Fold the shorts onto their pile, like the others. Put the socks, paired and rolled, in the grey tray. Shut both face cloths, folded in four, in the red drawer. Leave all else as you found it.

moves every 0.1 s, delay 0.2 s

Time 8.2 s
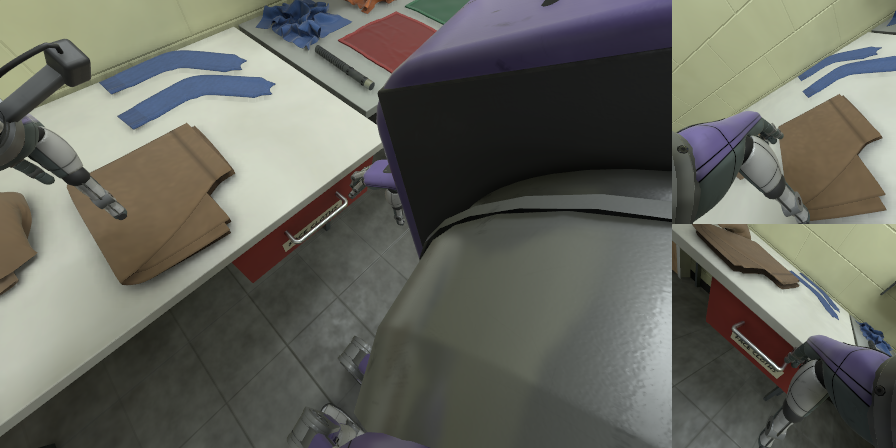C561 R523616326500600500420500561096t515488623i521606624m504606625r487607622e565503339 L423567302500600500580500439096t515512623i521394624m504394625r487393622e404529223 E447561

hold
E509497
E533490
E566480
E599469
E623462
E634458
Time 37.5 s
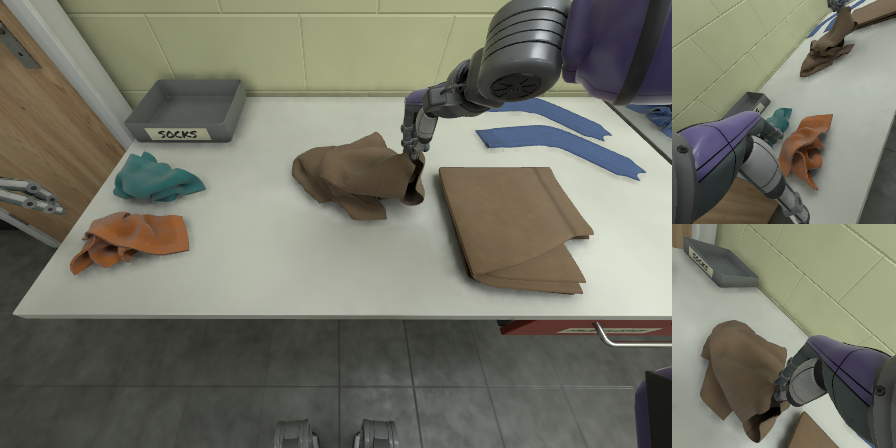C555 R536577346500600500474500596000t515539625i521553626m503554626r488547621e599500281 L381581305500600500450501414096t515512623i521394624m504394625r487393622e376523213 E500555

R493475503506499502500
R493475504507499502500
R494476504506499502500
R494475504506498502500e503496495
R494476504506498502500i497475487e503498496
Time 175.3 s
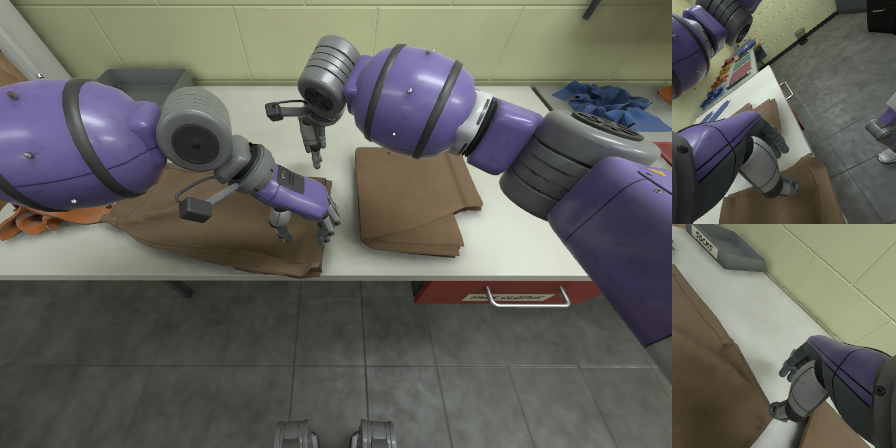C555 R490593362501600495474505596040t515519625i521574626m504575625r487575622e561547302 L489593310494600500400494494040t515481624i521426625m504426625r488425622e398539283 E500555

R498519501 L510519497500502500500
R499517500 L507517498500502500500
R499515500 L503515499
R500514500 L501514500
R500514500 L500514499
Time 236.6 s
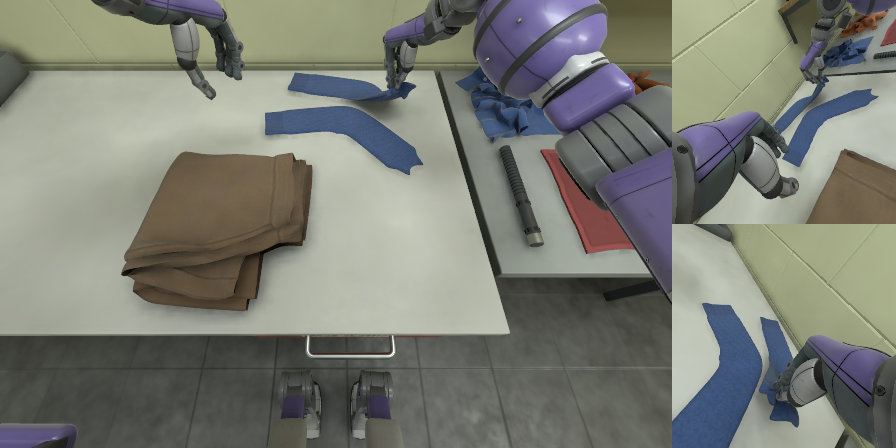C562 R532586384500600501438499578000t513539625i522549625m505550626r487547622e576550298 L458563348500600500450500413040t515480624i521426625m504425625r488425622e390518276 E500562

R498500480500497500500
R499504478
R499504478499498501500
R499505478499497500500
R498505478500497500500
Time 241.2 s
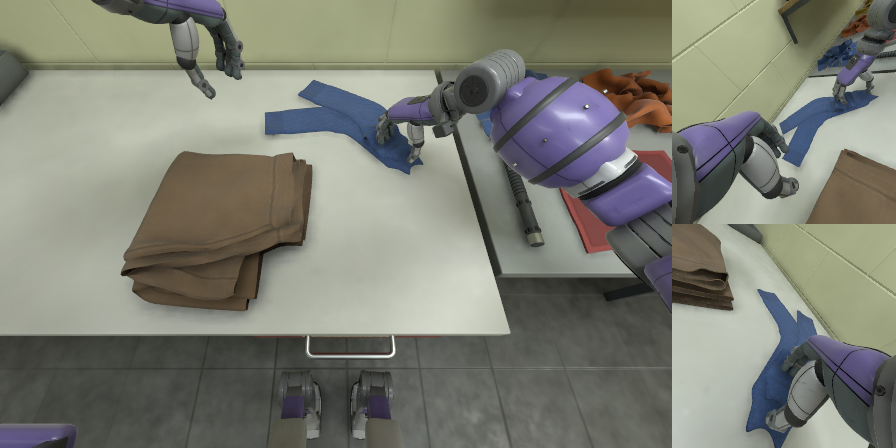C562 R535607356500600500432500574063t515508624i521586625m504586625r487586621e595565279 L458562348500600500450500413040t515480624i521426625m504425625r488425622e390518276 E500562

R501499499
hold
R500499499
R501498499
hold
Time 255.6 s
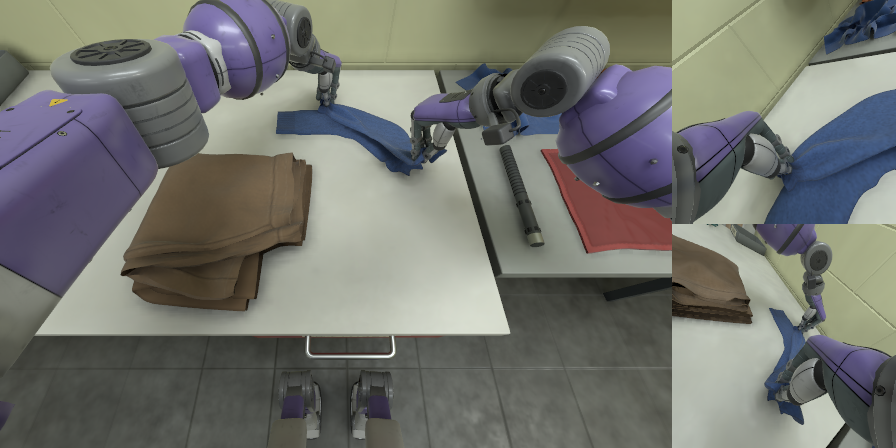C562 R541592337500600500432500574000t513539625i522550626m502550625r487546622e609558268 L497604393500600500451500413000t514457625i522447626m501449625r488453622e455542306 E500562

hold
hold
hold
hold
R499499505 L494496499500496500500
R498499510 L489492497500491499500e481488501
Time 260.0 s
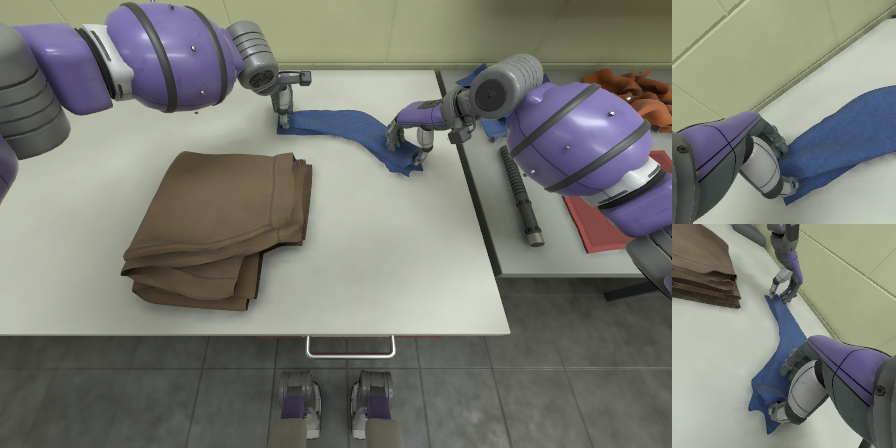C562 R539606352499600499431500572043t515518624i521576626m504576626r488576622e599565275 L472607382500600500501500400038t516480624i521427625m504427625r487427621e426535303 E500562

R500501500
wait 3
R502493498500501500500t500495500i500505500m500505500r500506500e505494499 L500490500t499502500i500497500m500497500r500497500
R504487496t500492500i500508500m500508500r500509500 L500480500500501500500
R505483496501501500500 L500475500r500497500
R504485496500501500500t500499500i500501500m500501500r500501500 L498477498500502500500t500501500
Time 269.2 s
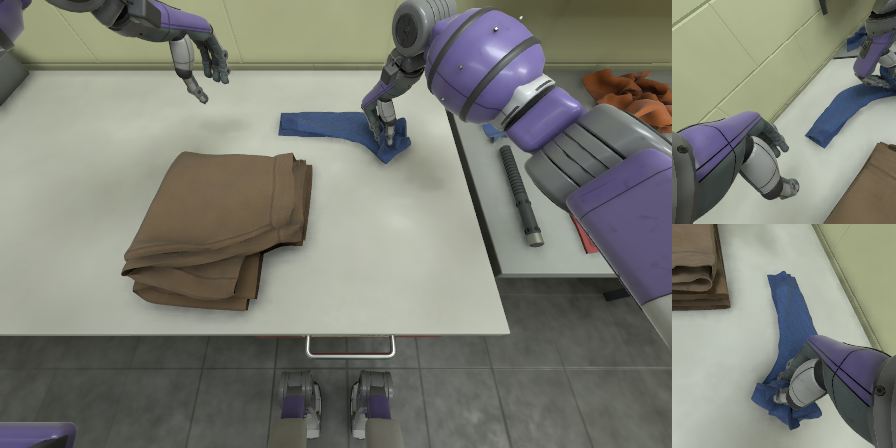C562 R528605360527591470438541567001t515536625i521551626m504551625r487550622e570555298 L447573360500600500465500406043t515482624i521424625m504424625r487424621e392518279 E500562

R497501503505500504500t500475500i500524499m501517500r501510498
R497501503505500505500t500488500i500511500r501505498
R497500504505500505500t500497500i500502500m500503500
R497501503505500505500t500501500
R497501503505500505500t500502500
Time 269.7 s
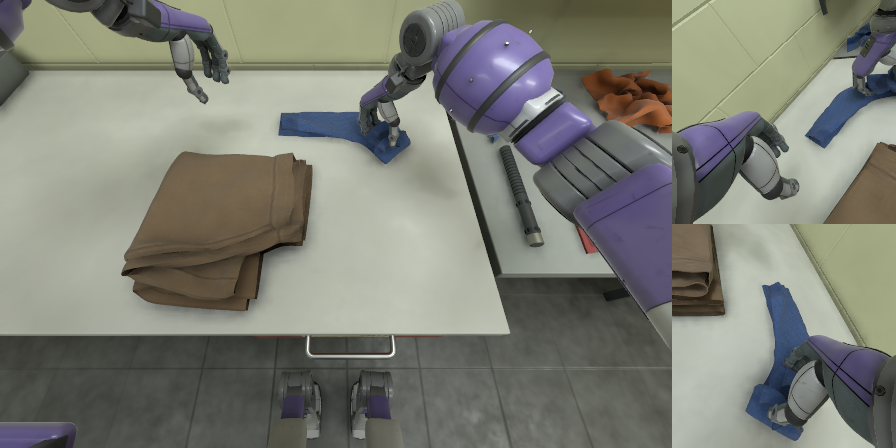C562 R526606363519596479435529570050t515514624i521579625m504578625r487576621e574558296 L447573360500600500465500406043t515482624i521424625m504424625r487424621e392518278 E500562

R497501503505500504500
R497501503504500504500
R497501503504500505500
R497500504505500505500
R497501503505500505500
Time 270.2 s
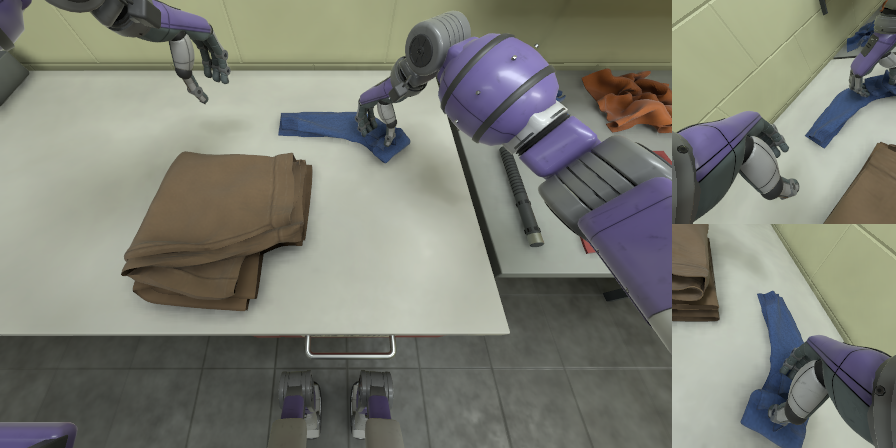C562 R524606365511599487433517572047t515516624i521578625m504578625r487578621e577560293 L447573360500600500465500406043t515482624i521424625m504424625r487424621e392518278 E500562

R497501503505500504500e507502496
hold
R500500501501500501500
hold
hold
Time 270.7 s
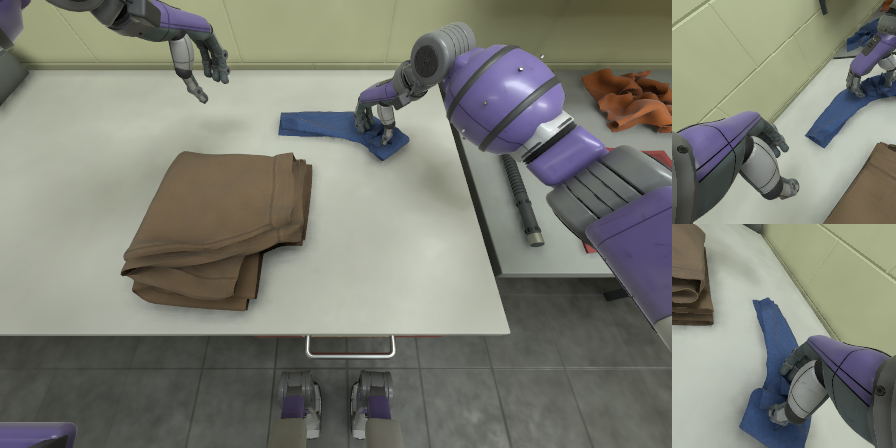C562 R523606366505600495432507573047t515516624i521578625m504578625r487578621e579562291 L447572360500600500465500406043t515482624i521424625m504424625r487424621e391518278 E500562

R500499500t500499500m500501500r500501500
R500491499501500501500t500496500i500504500m500504500r500504500
R500483499503500503500
R501479500504500503500
R502481499503500503500t500498500i500502500m500502500r500502500
R506484494502500503500t500495500i500504500m500505500r500505500
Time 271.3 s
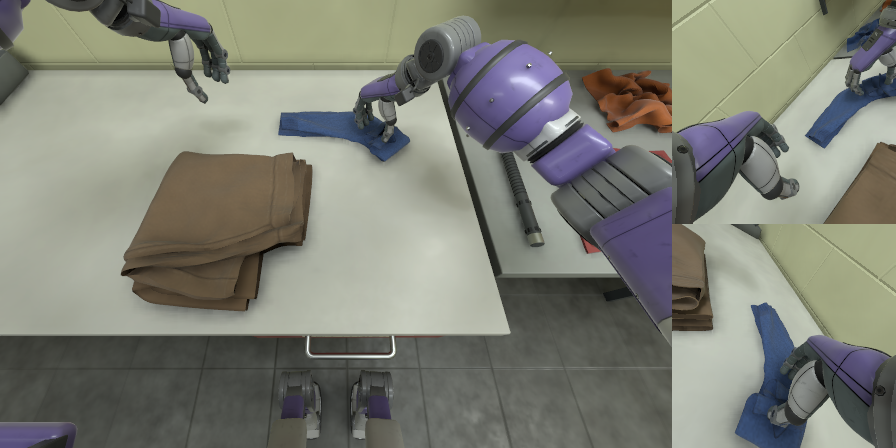C562 R523603366502600497432504573053t515513624i521581625m504581625r487581621e581561291 L447572360500600500465500406043t515482624i521424625m504424625r487424621e392518278 E500562

R511489488502500502500m500504500
R514492485502500501500
R514493484501500502500
R514493485501500502500
R513494486501500501500
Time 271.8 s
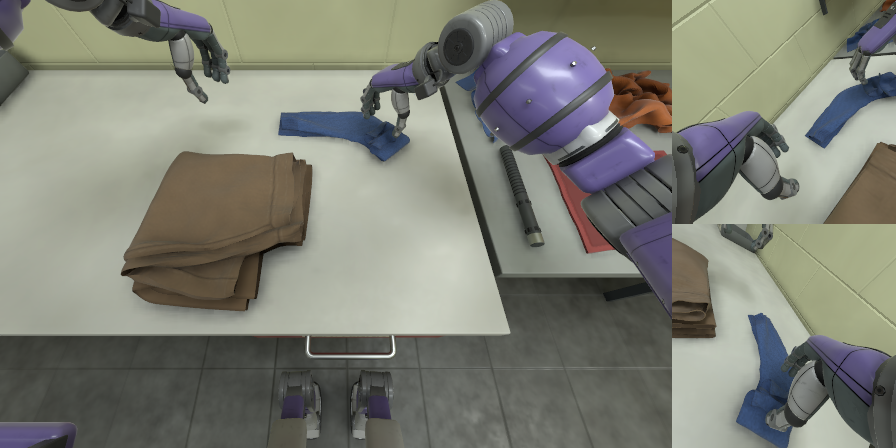C562 R527595362499600502432498573062t515508624i521585625m504586625r487586621e589561286 L447572360500600500465500406043t515482624i521424625m504424625r487424621e391518278 E500562

R508495492
R503499497
hold
hold
R502505500501500502500t500504500i500497500m500497500r500497500
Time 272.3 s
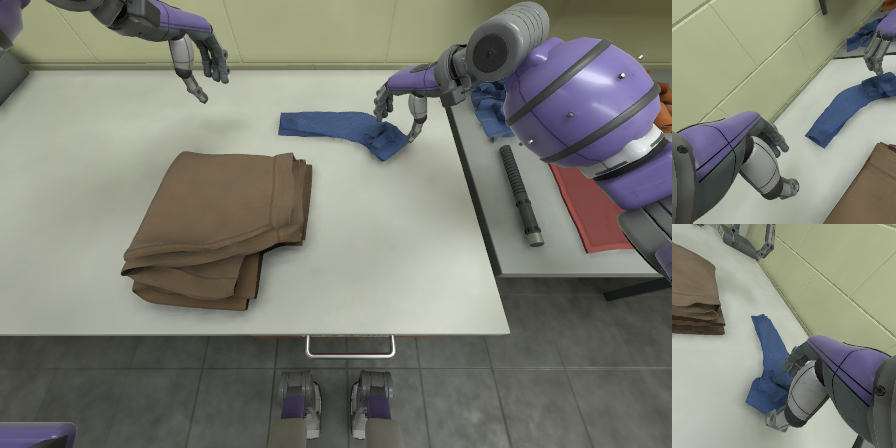C562 R532592357497600504432495573063t515508624i521585625m504586625r487586621e595561281 L447572360500600500465500406043t515482624i521424625m504424625r487424621e391518279 E500562

R503509500503500503500t500510500i500491500m500492500r500491500
R504512499503500503500t500505500i500498500m500499500r500493500
R504512499503500502500t501517498i500491499m500496499r500494500
R504512500503500502500t500502500i500496500m500496500
R504512500503500503500t500503500i500495500r500496500
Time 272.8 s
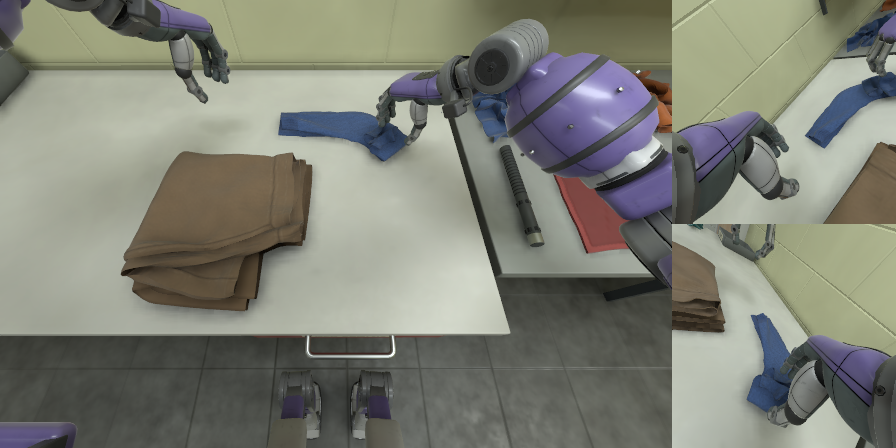C562 R533596357494600506433491573051t515515624i521580625m504581625r487580621e597563278 L447572360500600500465500406043t515482624i521424625m504424625r487424621e391518278 E500562

R503516500m500496501
R501519500t501509499i500495500m500498500
R499521500t502522495i499488498m500495498r500496500
R499519501t500503500i500498500m500497499r500497500
R500512500t499491502i500504501m500500501r500501500
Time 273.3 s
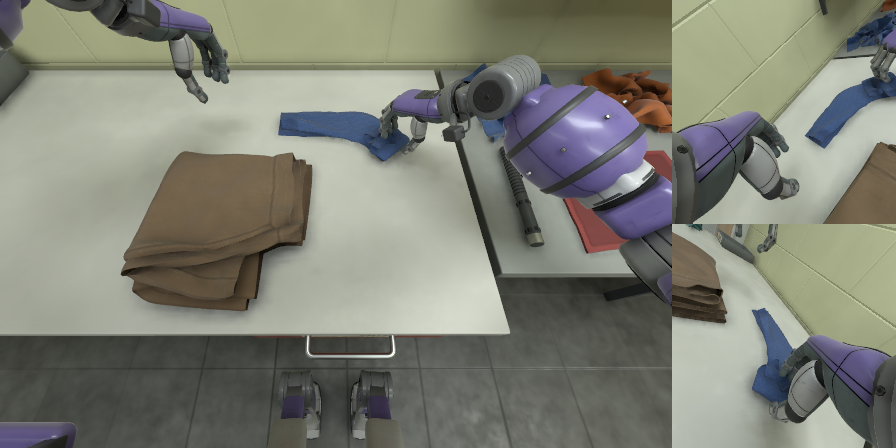C562 R534604357490599510433486573039t515521624i521574625m504576626r487575621e598566275 L447572360500600500465500406043t515482624i521424625m504424625r487424621e391518278 E500562

Rm500501501r500502500
Ri500506501m500501501
Ri500505500
Rt500503499i500501500r500499500
R499502501t500507500i500495500m500495500r500495500
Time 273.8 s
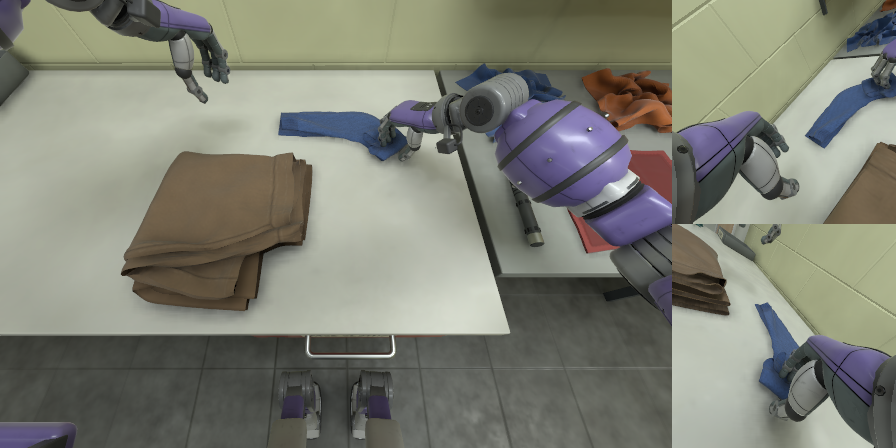C562 R534608357490599511433485573038t515520625i521573625m504574625r487574621e597568274 L447572360500600500465500406043t515482624i521424625m504424625r487424621e391518279 E500562

Rt500506500i500495500
R498502502t500504500i500495500m500495500r500495500
Rt500505500i500495500m500495500r500495500
R499502501i500495500
R499502501t500504500i500495500m500496500r500496500
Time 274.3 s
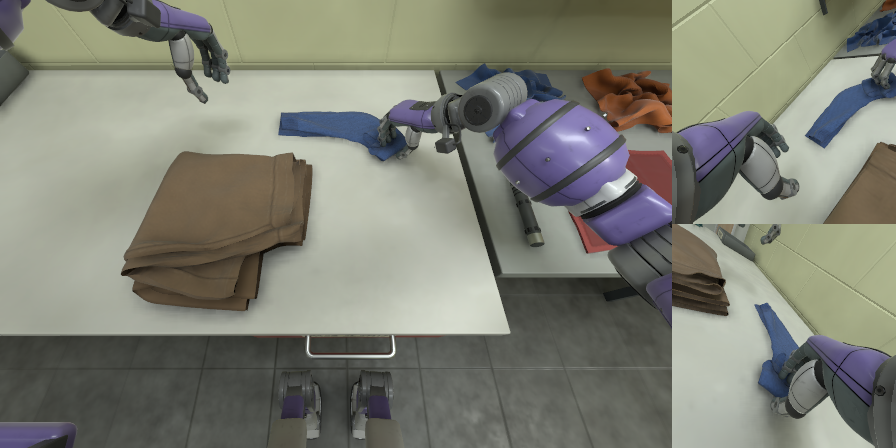C562 R533608358490599511433485573029t515526625i521569625m504570625r487569621e596568274 L447572360500600500465500406043t515482624i521424625m504424625r487424621e392518279 E500562

R499502501t500504500i500494500m500496500r500495500
R499502501t500504500i500494500m500496501
R499503501t500505500i500494500m500496501r500495500
R499503501t500505500i500493500m500495501r500495500
R499503501t500505500i500493500m500495500r500495500
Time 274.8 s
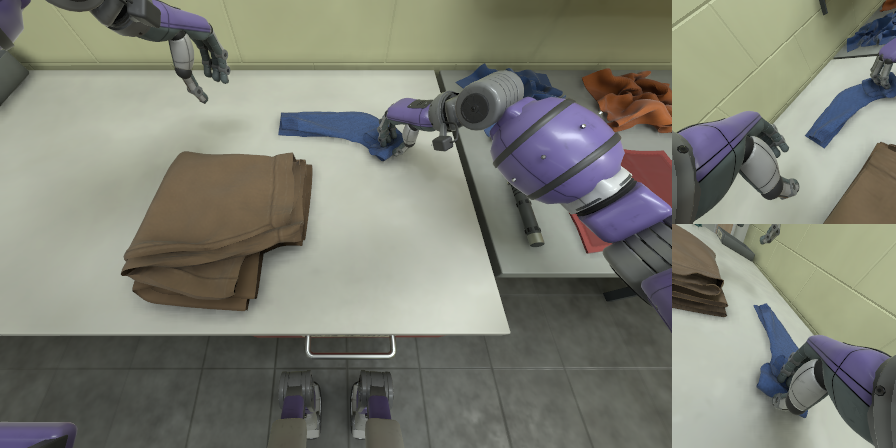C562 R532608358490599511433485573017t515532625i521563626m504564625r487562621e595568275 L447572360500600500465500406043t515482624i521424625m504424625r487424621e392518279 E500562

R499503501t500505500i500492499m500494500r500495500
R499504501t500506500i500491499m500494500r500495500
R499504501t500507499i500492498m500494499r500495500
Rt500509499i500492498m500494499r500495500
Rt501514495i499491497m500496498r500494500
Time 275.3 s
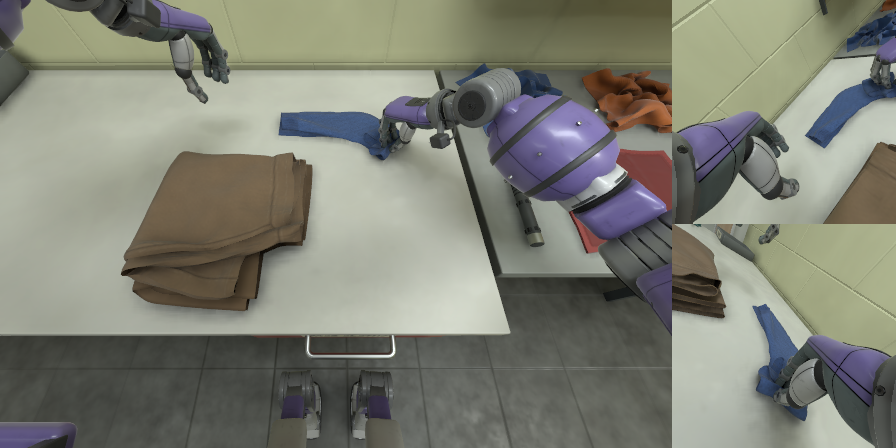C562 R531608360490599511433485573005t515537625i521555627m504558626r487555622e594568276 L447572360500600500465500406043t515482624i521424625m504424625r487424621e392518279 E500562

Rt503529487i498483493m501493496
Rt506542477i497475488m501488494
Rt506543475i498473486m501487494
Rt507543476r500499500
hold
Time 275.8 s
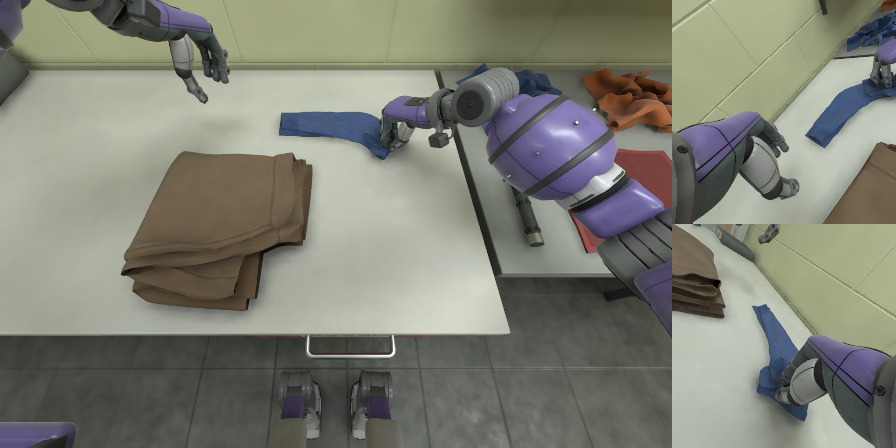C562 R531608360490599511433485573000t514539625i519553626m504556625r487548622e594568276 L447572360500600500465500406043t515482624i521424625m504424625r487424621e392518279 E500562

R501501499499501499500i497474487
R501496498498502499500
R501492499498502498500
R502488499498502498500
R501489499498502499500
hold
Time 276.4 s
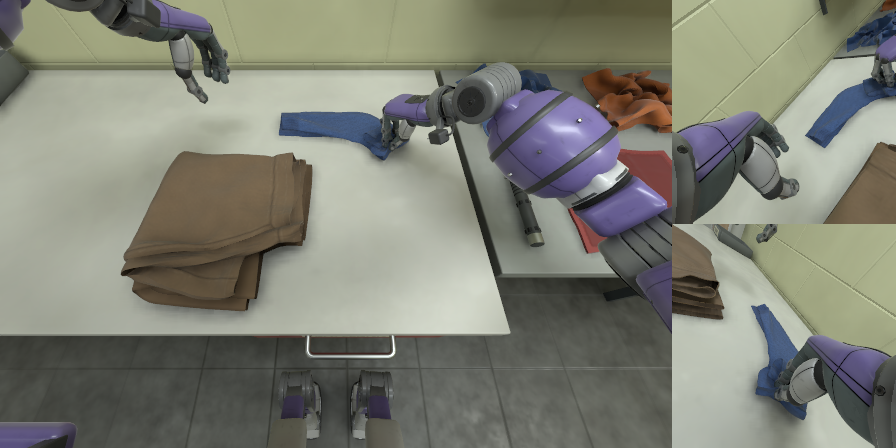C562 R532606359492599509434488574000t515539625i521552626m504555625r487547622e594567277 L447572359500600500465500406043t515482624i521424625m504424625r487424621e391518278 E500562

hold
hold
hold
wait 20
R504500493500502500500
R509499486500505500500
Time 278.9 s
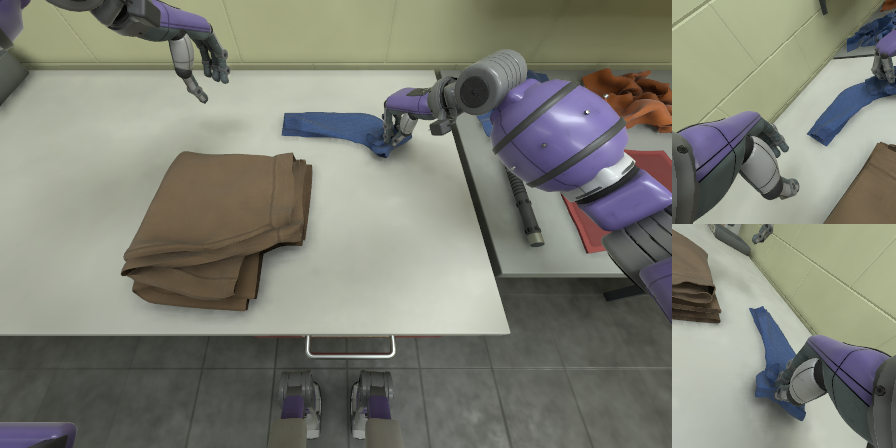C562 R532603359493599508436489576000t515539625i521552626m504555625r487547622e594566278 L447572360500600500465500406043t515482624i521424625m504424625r487424621e391518278 E500562

R511500483500506500500
R511500483500506500500
R510500483500506500500
R511500483500506500500e514496485
R511500483500506500500
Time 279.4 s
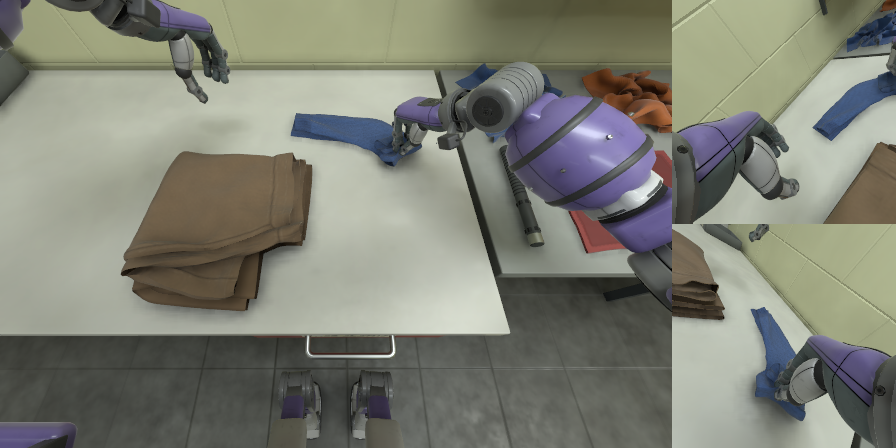C562 R536603352493599509443489581000t515540625i521552626m504555625r487547622e600567272 L447572360500600500465500406043t515482624i521424625m504424625r487424621e391518278 E500562

R510500483499506500500
R510500483499506500500
R511500484500506499500
R509500482500506500500
R507500480500506500500
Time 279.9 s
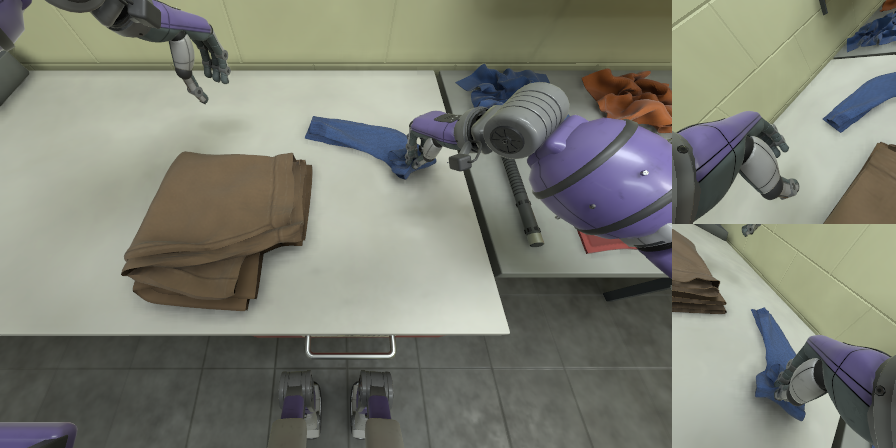C562 R542603342495599509452489587000t515540625i521552626m504555625r487547622e607565263 L447573360500600500465500406043t515482624i521424625m504424625r487424621e392518278 E500562

R507501479500506500500
R507500479499507500500
R507500479499507500500
R507500479500506500500
R507500479500506500500
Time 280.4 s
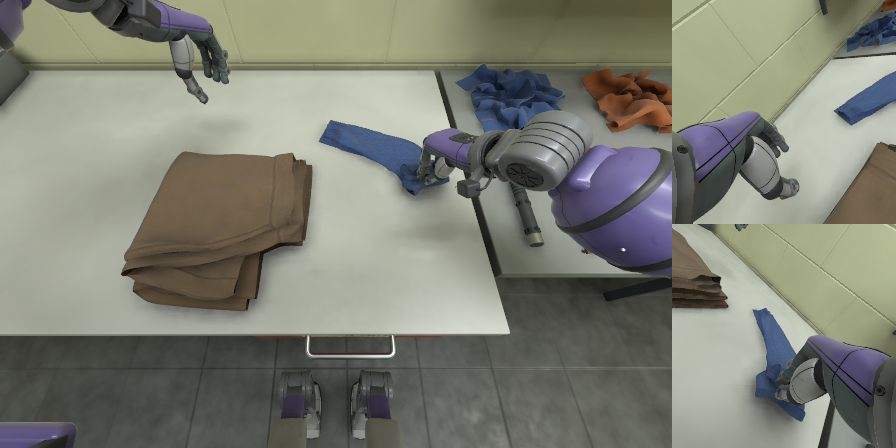C562 R546603332496599509463490592000t515540625i521552626m504555625r487547622e612564254 L447573360500600500465500406043t515482624i521424625m504424625r487424621e391518278 E500562

R506501479499507500500
R506500480499507500500
R506500481500506499500
R504500488t506542476
R502500496500501500500
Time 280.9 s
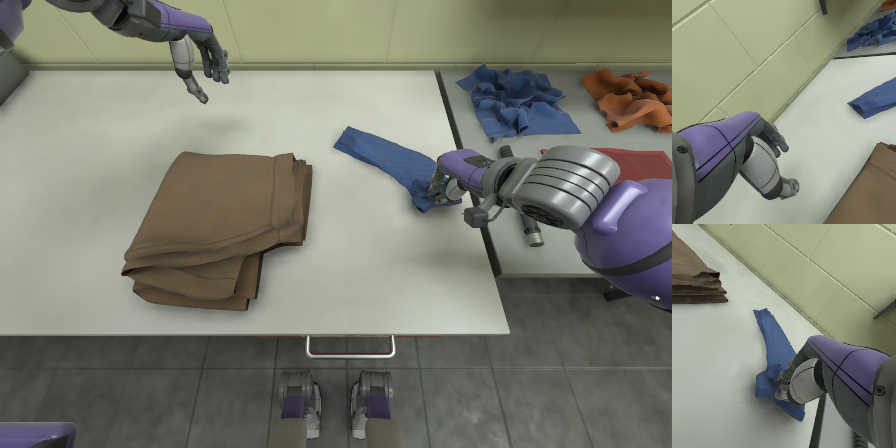C562 R550603320497599510475490596000t515540625i521552626m504555625r487547622e617560246 L447573360500600500465500406043t515482624i521424625m504424625r487424621e392518278 E500562

hold
hold
hold
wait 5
R499494504496499499500
R498487509492499498500
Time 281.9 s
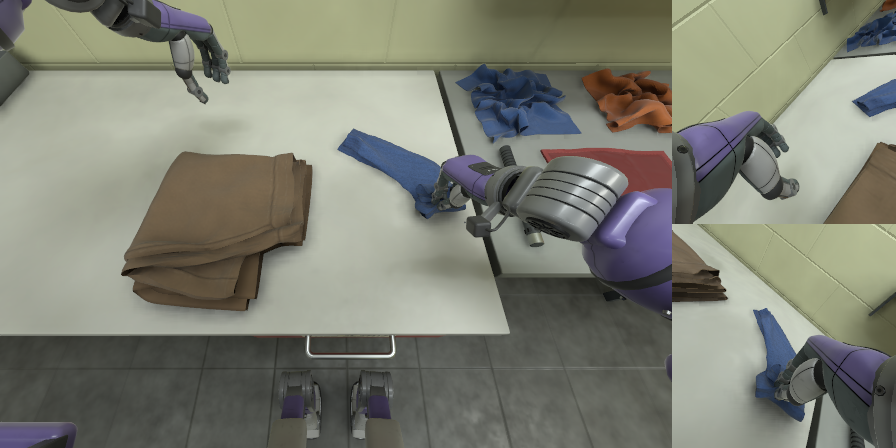C562 R551603318497599510477490597000t515540625i521552626m504554625r487547622e618559244 L447573360500600500465500406043t515482624i521424625m504424625r487424621e392518279 E500562

R498483511490498497500
R498484511489497497500
R497488514489495496500
R495491517488492496500
R493493519488491496500
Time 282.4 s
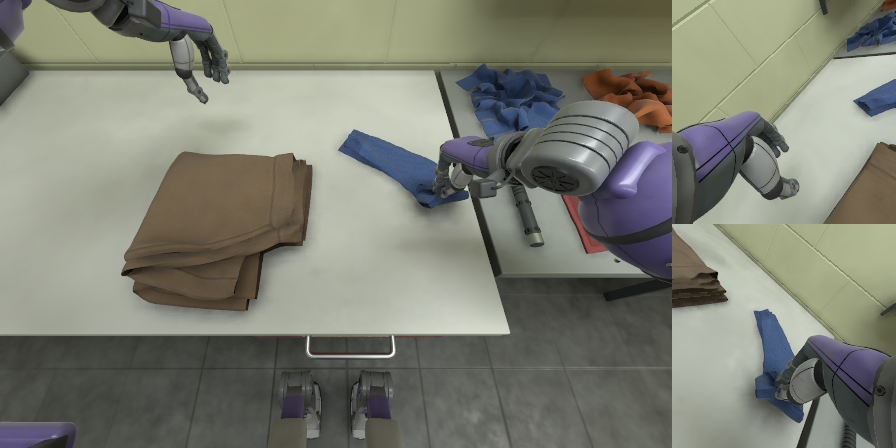C562 R550597322501600496473504596000t515540625i521552626m504554625r487547622e615560253 L447573360500600500465500406043t515482624i521424625m504424625r487424621e392518278 E500562

R493494519488491495500
R492499518488490494500
R491505517488489494500
R490508516488489494500i497473486
R489508516488490493500
